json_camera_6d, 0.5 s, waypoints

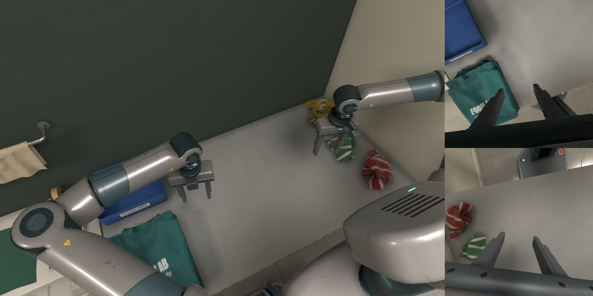R 392 9 1012, 6 60 80, -99 12 -2, 67. L -86 161 891, 4 61 79, 99 -15 7, 70. Base. Camera 1119, -4 -61 -79
{"right": {"position": [0.392, 0.009, 1.012], "rotation": [0.105, 0.791, -0.602, -0.993, 0.119, -0.018], "gripper": 0.067}, "left": {"position": [-0.086, 0.161, 0.891], "rotation": [-0.167, -0.778, 0.606, 0.985, -0.155, 0.073], "gripper": 0.070}, "base": [0.000, 0.000, 0.000]}

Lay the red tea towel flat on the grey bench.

{"right": {"position": [0.468, 0.041, 1.023], "rotation": [0.267, 0.790, -0.551, -0.909, 0.397, 0.129], "gripper": 0.057}, "left": {"position": [-0.086, 0.161, 0.890], "rotation": [-0.167, -0.778, 0.606, 0.985, -0.154, 0.073], "gripper": 0.070}, "base": [0.000, 0.000, 0.000]}
